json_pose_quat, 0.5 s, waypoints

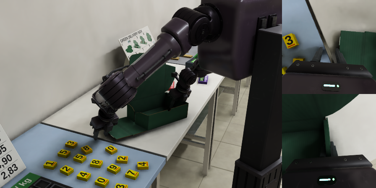R 466 -105 23, 41 4 -91, -4 -100 -6, 9. L 466 336 18, 42 -1 -91, -3 -100 0, 43. Base. Camera -627 982 783, 71 -57 -41, -62 -78 0
{"right": {"position": [0.466, -0.105, 0.023], "rotation": [0.023, -0.977, 0.024, -0.209], "gripper": 0.009}, "left": {"position": [0.466, 0.336, 0.018], "rotation": [0.002, 0.977, -0.014, 0.214], "gripper": 0.043}, "base": [0.000, 0.000, 0.000]}

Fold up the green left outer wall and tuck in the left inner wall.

{"right": {"position": [0.466, -0.102, 0.023], "rotation": [0.029, -0.976, 0.024, -0.215], "gripper": 0.000}, "left": {"position": [0.468, 0.315, 0.058], "rotation": [0.006, 0.976, -0.020, 0.215], "gripper": 0.044}}
